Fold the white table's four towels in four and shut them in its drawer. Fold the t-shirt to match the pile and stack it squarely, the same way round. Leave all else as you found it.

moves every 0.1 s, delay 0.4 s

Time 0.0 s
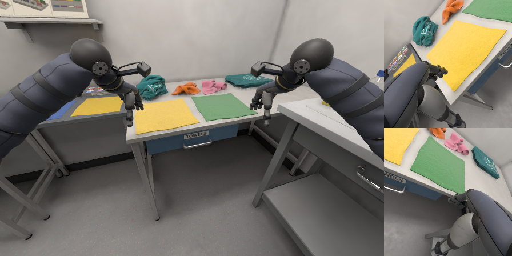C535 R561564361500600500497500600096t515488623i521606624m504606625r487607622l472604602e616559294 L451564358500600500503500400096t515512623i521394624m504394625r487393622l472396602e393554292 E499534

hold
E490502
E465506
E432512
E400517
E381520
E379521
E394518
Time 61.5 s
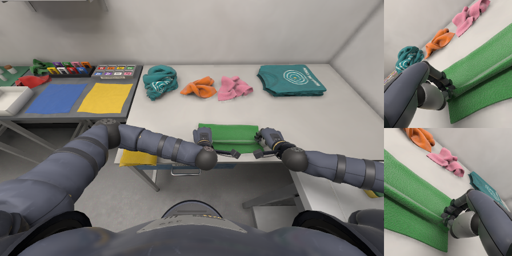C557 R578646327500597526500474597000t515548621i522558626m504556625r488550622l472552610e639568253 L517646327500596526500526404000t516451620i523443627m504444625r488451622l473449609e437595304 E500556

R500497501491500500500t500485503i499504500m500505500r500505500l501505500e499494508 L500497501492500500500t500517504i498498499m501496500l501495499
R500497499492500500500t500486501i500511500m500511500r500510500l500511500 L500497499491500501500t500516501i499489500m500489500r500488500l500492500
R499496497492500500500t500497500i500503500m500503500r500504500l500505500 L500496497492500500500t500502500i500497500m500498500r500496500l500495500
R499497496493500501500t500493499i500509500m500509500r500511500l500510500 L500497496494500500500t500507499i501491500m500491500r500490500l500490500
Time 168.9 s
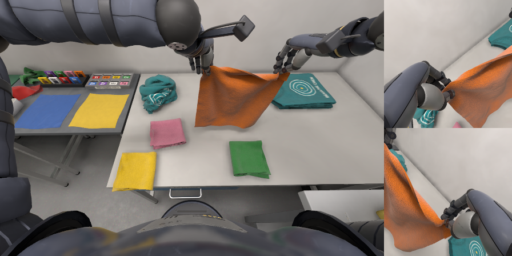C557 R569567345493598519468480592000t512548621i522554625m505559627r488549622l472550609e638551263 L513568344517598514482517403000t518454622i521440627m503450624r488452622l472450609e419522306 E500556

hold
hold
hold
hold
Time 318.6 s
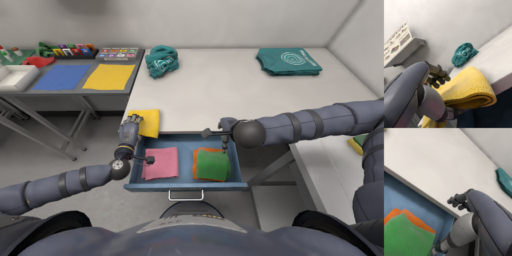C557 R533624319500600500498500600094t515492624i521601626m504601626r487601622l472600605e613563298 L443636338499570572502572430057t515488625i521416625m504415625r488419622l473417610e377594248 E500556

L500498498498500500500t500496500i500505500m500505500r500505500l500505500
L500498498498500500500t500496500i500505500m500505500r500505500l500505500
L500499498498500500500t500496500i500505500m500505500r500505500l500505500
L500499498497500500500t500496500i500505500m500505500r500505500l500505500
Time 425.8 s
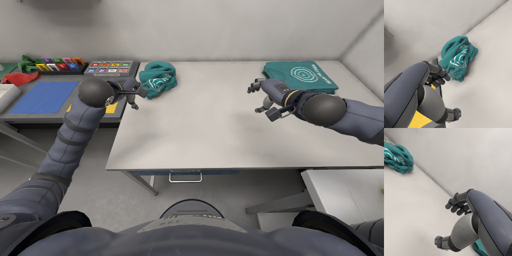C557 R560596343488591540474458587061t515509624i521585626m504585625r487585622l472587610e639555257 L447603351500597524502524403061t515491624i521415626m504415625r487414621l473412609e400610269 E500556

B509500500
hold
hold
hold
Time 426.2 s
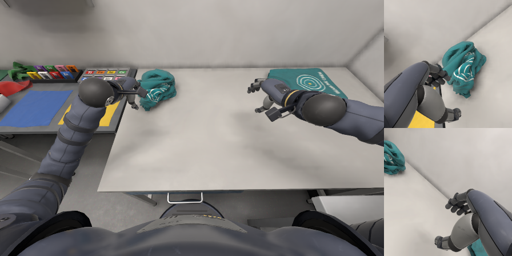C557 R560596343488591540474458587061t515509624i521585626m504585625r487585622l472587610e639555257 L447603350500597524502524403061t515491624i521415626m504415625r487414621l473412609e400610269 E500556

hold
L497502505501504500500
L494502509502508500500
L492504513503511499500
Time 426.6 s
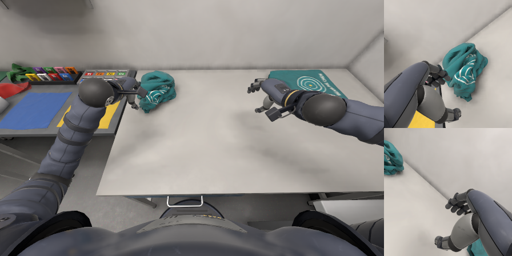C557 R560596343488591540474458587061t515509624i521585626m504585625r487585622l472587610e639555258 L447603351500597525502525403061t515491624i521415626m504415625r487414621l473412609e400610271 E500556

L490507516504513499500t500499500i500499500r500501500l500501500
L491511517504515499500i500501500m500501500
L492512516504515499500i500499500m501500500
L493514515505515498500t501495500i500502500m500501500
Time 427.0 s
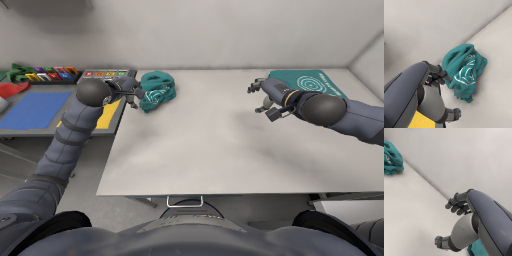C557 R560596343487591540474458587061t515509624i521585626m504585625r487585622l472587610e639555257 L445604353501597526496526403061t515491624i521415626m504415625r487414621l473412609e398609269 E500556

L494516515505515498500t500499500m500501500r500501500
L495518515504515499500t500496500i500501500
L497520514504515499500t500501500i500499500r500501500l500501500
L498523514504515498500i500501500m500501500
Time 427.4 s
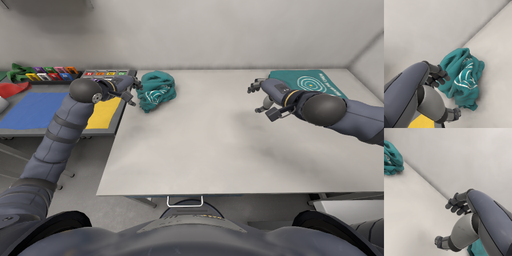C557 R560596343488591540474458587061t515509624i521585626m504585625r487585622l472587610e639555257 L442608360508595530476531408061t515491624i521415626m504415625r487415621l473413609e393607264 E500556

L499526512503514498500r500501500
L499523509502511499500
L499517506501508499500
L500508503
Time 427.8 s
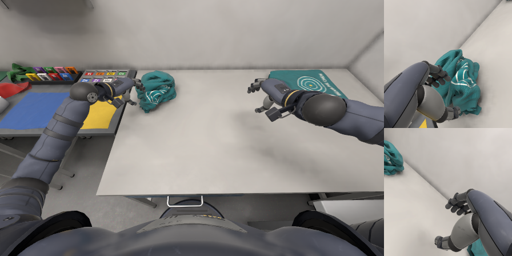C557 R560596343488591540474458587061t515509624i521585626m504585625r487585622l472587610e639555258 L440616367517593533456537418057t515488624i521416626m504416625r487416621l473414609e390605262 E500556

hold
hold
L500500500
hold
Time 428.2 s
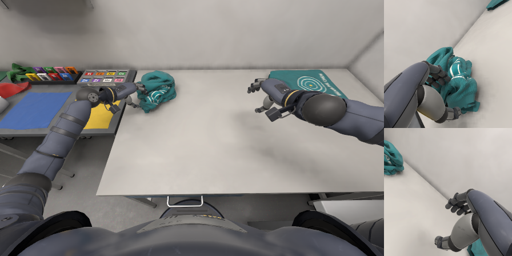C557 R560596343488591540474458587061t515509624i521585626m504585625r487585622l472587610e639555257 L440625371525591532444541428057t515489624i521417626m504417625r487416621l473414609e391605265 E500556

L500503500
L500506499500501501500
L500508499
L500510500
L500512500
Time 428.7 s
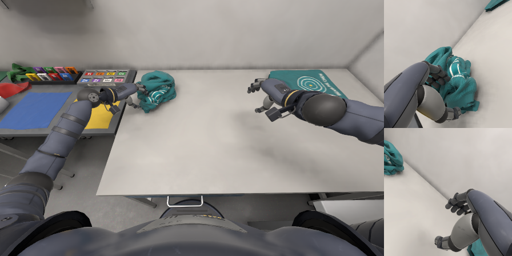C557 R560596343488591540474458587061t515509624i521585626m504585625r487585622l472587610e639555258 L440626371526591532444541428057t515489624i521417626m504417625r487416621l473414609e392605265 E500556

L500511499
L500508499
L500506500
hold
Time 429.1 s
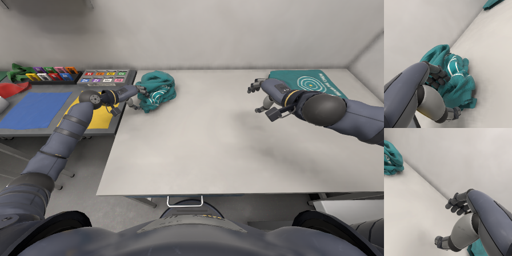C557 R560596343488591540474458587061t515509624i521585626m504585625r487585622l472587610e639555258 L440630371525592532443540429057t515489624i521417626m504417625r487416621l473414609e393607264 E500556

Li500501499
hold
hold
hold
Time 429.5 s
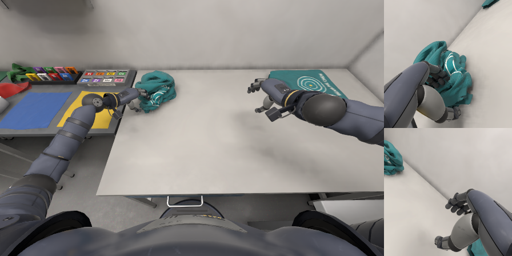C557 R560596343488591540474458587061t515509624i521585626m504585625r487585622l472587610e639555258 L440633371525591532443540429057t515489624i521417626m504417625r487416621l473414609e393607264 E500556

hold
L501500500
Li500500501m500501500
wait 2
Li500501500
L500501500t500497500r500506500l500506500
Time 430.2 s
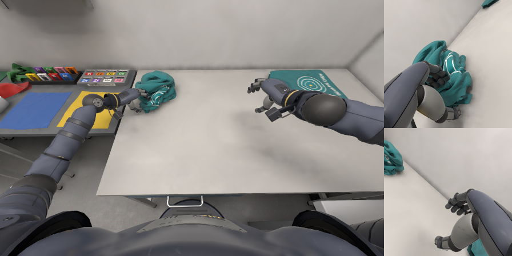C557 R560596343488591540474458587061t515509624i521585626m504585625r487585622l472587610e639555258 L440633371525592532443540429057t515489624i521417625m504417625r487416621l473414609e393608264 E500556

L501502501499500501500t501488499i500506499m500503499
L501503501498500502500t500495500i500505500m500505500r500504500
L501502501498500502500t500496500i500503500m500502500r500503500l499503500
L501502501498500502500t500487498i500508500m500505500r500504500l499504500
L501502501498500502500t500501500i500501500m500501500l500503500
L501502501498500502500t501485497i500509499m500505499r500504500l500503500
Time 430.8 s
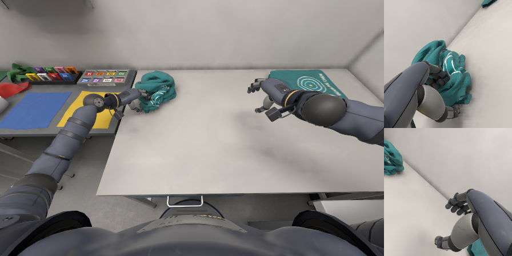C557 R560596343488591540474458587061t515509624i521585626m504585625r487585622l472587610e639555258 L440634371524592531442539428048t515483624i521420625m504419625r487421622l473420609e393608264 E500556

L501502501498500502500t502473491i499517496m500510498r500505500l500504500
L501502501498500501500t504461484i499524494m500513497
L500503501498500501500t504469486i499521494m501513497r500505500l500505500
L500503501498500502500t503480491i500518495m501510498r500506500l500506500
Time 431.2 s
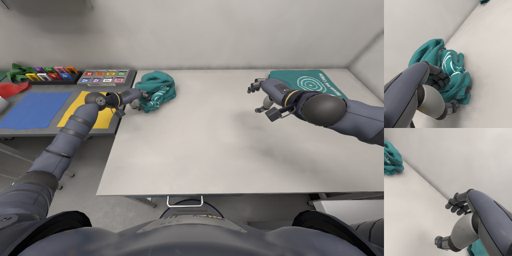C557 R560596343488591540474458587061t515509624i521585626m504585625r487585622l472587610e639555258 L441634371522594528441535427039t515477624i521424625m504423625r487425622l473423609e394607266 E500556

L500503501497500502500t502486494i500517495r500506500l500506500
L500503501497500502500t502483492i500520494m500509498r500506500l500505500
L500504501497500502500t502485493i499519494m500509498r500505500l500504500
L500504501497500502500t503479489i499522493m500510497l500503500
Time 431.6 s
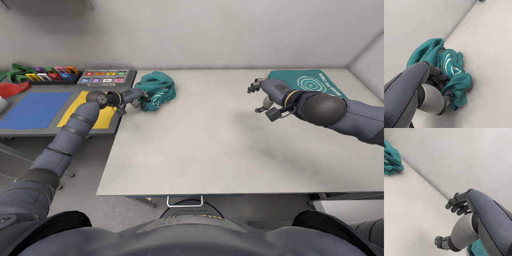C557 R560596343488591540474458587061t515509624i521585626m504585625r487585622l472587610e639555258 L441635372520595526441532426006t517454617i520433624m504432623r487430622l472428609e394606268 E500556

L500504501498500502500m500510497r500504499l500503500
L500505500498500502500t503477487i499523492m500511497r500504499
L500506500497500502500t503476486i498524491l500502500
Lm501511496r500504500
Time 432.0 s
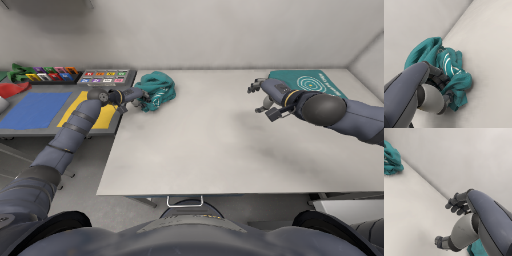C557 R560596343488591540474458587061t515509624i521585626m504585625r487585622l472587610e639555258 L441635373517596522440528426005t517455619i521434625m504435624r487435622l472435609e395606270 E500556

L499506499498500501500t503475486i499525491m501511496l500502500
L498506498
L497507497m500512496r501504499
L497507497t504475485i500526490
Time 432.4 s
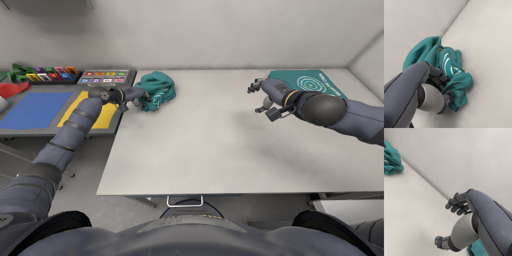C557 R560596343487591540474458587061t515509624i521585626m504585625r487585622l472587610e639555258 L441635373515597521439526425004t517454619i520434625m504436624r487437622l473438609e395605271 E500556

Ll500501500
Lt503474485
Li497526490m501512496
hold
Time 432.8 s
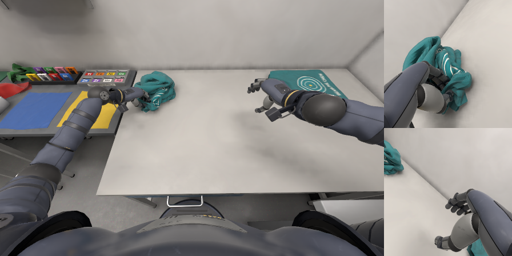C557 R559596343487591540474458587061t515509624i521585626m504585625r487585622l472587610e639555258 L441635372515597521439526425004t517454619i520434626m504436625r487438622l473439609e395605271 E500556

L500501499m501513495r500504499
L501491500499499500500t503474484i500528489l500501500
L503477501500498498500
L505462502501497497500
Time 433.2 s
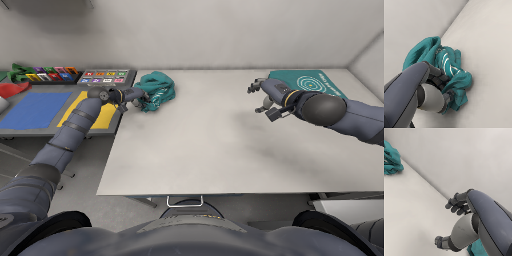C557 R559596343487591540474458587061t515509624i521585626m504585625r487585622l472587610e639555258 L441635372515597521439526425003t517453619i521433626m504436625r488439622l473440609e394605271 E500556

L508454503503497497500
L510453503505497496500
L511455504506497495500i504527490
L511456505506497495500
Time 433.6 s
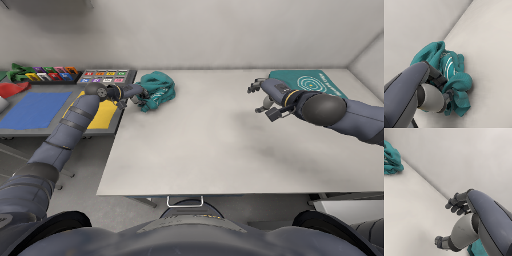C557 R560596343488591540474458587061t515509624i521585626m504585625r487585622l472587610e639555257 L442628372517596521441526424002t517453620i515435625m503439624r487442622l473441609e394604271 E500556

L512456505507497495500t504473484r500502500l500501500
L513456505508497495500i504528489m501512495
L514456504507497495500
L514456504507497495500
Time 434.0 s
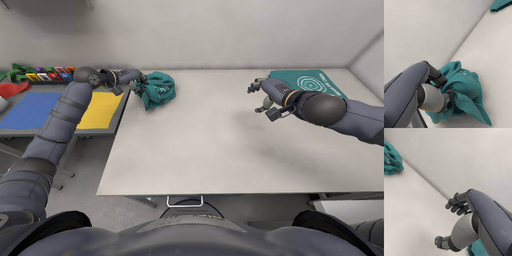C557 R560596343488591540474458587061t515509624i521585626m504585625r487585622l472587610e639555258 L446608374521593529446536424002t517453619i516434626m503438625r487442622l473441609e393600274 E500556

L514457503508497495500
L514457502508497495500
L513456501507497495500r500501500l500501500
L513456500507497495500
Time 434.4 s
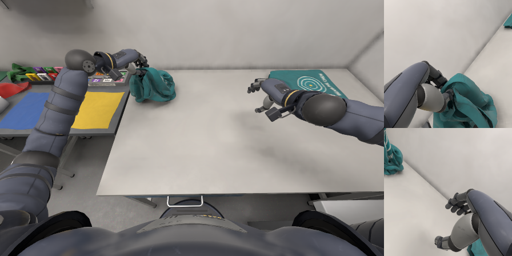C557 R560596343488591540474458587061t515509624i521585626m504585625r487585622l472587610e639555258 L452588377526588540452547426001t517453619i515435626m503439625r487443622l473442609e395598279 E500556

L513456499507498496500
L513456498507498497500i504529489
L513456498507497496500t503474484m501512495
L513456499507497496500
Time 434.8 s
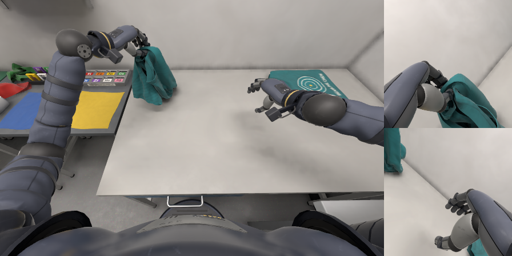C557 R560596343488591540474458587061t515509624i521585626m504585625r487585622l472587610e639555258 L458569378530581550460559430001t517452619i516434626m503439625r487443622l473442609e398595285 E500556

L512456499507498496500t500473484m501513495r500502499
L512456499507498496500t499473483l500501500
L513456499507498497500i495530487
L513456499507498497500t499472483r500502500
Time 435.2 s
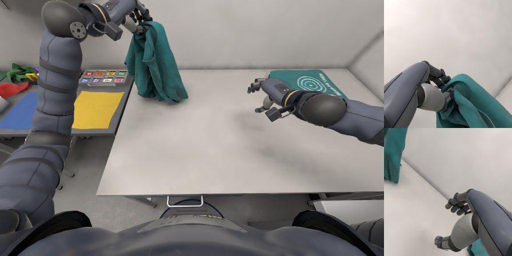C557 R560596343488591540474458587061t515509624i521585626m504585625r487585622l472587610e639555258 L464549378533573560466568435000t522452619i524434627m504439625r487444622l473443609e403590293 E500556

L512456499507498496500
L512456499507498496500t500473483
L512456499507497496500i500532487m501512494l500501500
L513456498508497496500
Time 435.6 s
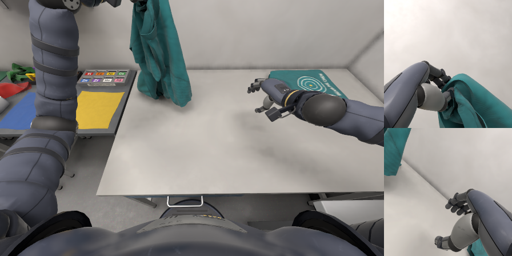C557 R560596343488591540474458587061t515509624i521585626m504585625r487585622l472587610e639555258 L470530378534565568471576442000t521452619i522434627m504440626r487445621l473444609e409583301 E500556

L513456498507498496500
L513456498507498497500m500513494
L512456498507498497500t500473483
L512456497506498497500
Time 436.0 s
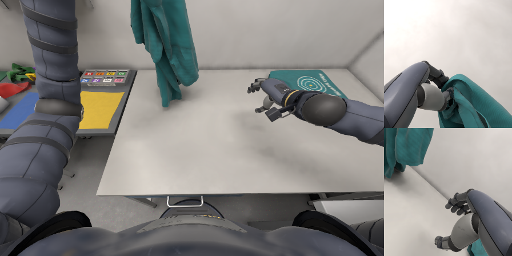C557 R560596343488591540474458587061t515509624i521585626m504585625r487585622l472587610e639555258 L475510378535556576477583449000t521451619i519433627m504441626r487446622l473444609e416573308 E500556

L512456497506498498500
L513456496507498498500r500501500
L513456495507498497500e507466501
L512456495506498497500e502463498
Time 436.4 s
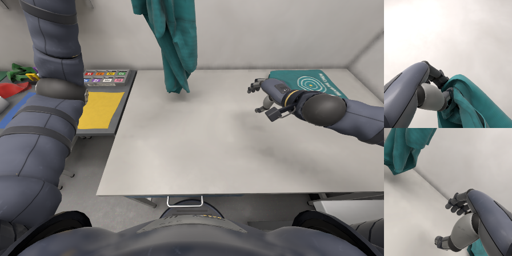C557 R560596343488591540474458587061t515509624i521585626m504585625r487585622l472587610e639555258 L481490378535546582483589457000t520451619i519434627m503441626r487446622l473445609e424562313 E500556

L511456495506498497500e502462496
L512456494507498497500e503462494
L512456494507498497500e506463493
L513457494506498497500e513467493
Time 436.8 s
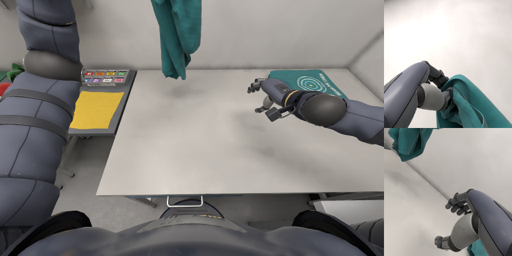C557 R559596343488591540474458587061t515509624i521585626m504585625r487585622l472587610e639555257 L487471377534537586487593465000t520450619i519433627m503441626r487447622l473445609e429548315 E500556

L511462494506498498500
L508471495505499499500
L504483498503499499500
L501493499
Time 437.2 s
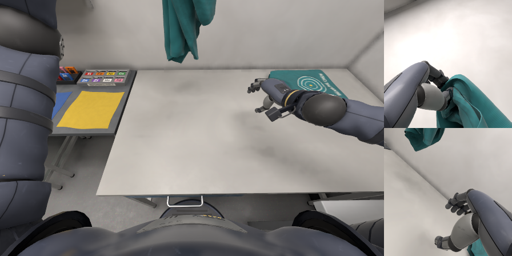C557 R560596343488591540474458587061t515509624i521585626m504585625r487585622l472587610e639555258 L492451375533528590491596473000t520450619i519433627m503441626r487447622l473445609e432531312 E500556

hold
hold
hold
hold
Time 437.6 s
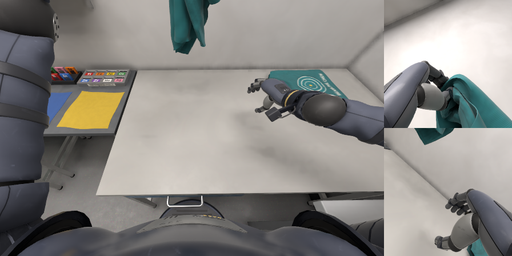C557 R560596343488591540474458587061t515509624i521585626m504585625r487585622l472587610e639555258 L495440374531523592493597478000t520450619i519433627m503441626r487447622l473445609e437522310 E500556

hold
hold
L499499499
hold
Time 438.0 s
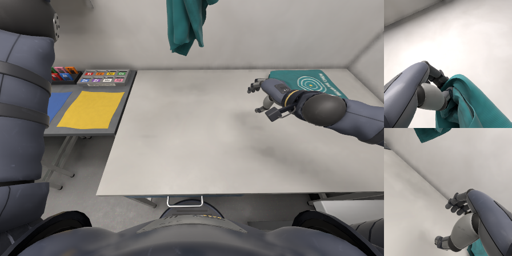C557 R560596343488591540474458587061t515509624i521585626m504585625r487585622l472587610e639555258 L495440374531522592493597479000t520450619i519433627m503441626r487447622l473445609e438521310 E500556

hold
hold
hold
hold
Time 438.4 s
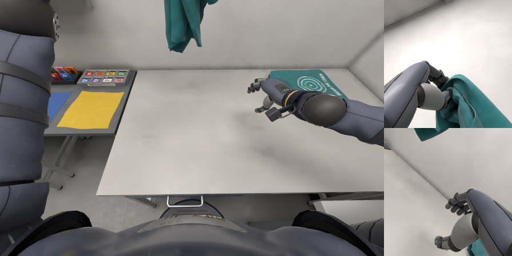C557 R560596343488591540474458587061t515509624i521585626m504585625r487585622l472587610e639555257 L495440374531522592493597479000t520450619i519433627m503441626r487447622l473445609e437521310 E500556

hold
hold
hold
E500494
